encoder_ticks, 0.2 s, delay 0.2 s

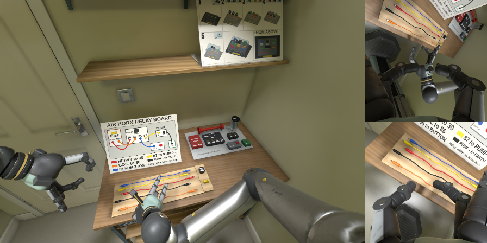R joints 49 15 -111 116 56 -85 107, 418 90 155, 65 24 -72, 58 -78 26, 30, tips 0 -28 144, 23 100 131, 0 20 145, -23 100 131. L joints 75 83 -63 132 -64 16 -93, 435 237 362, 23 -54 -81, 45 -68 58, 26, tips 0 24 129, 23 -103 129, 0 -19 131, -23 -103 129. Torso joints 905. Base. Camera 138 -13 792, 75 -14 -64, -18 -98 0
2605,2214,783,3373,2687,1078,3267,30,0,-28,144,23,100,131,0,20,145,-23,100,131,2898,2997,1326,3555,1316,2230,989,26,0,24,129,23,-103,129,0,-19,131,-23,-103,129,905,0,0,2048

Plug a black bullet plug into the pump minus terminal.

2605,2214,783,3373,2687,1078,3267,36,0,-27,145,23,103,128,0,26,146,-23,102,129,2845,3016,1292,3515,1303,2190,1081,20,0,22,128,23,-103,128,0,-18,131,-23,-103,128,905,0,0,2048
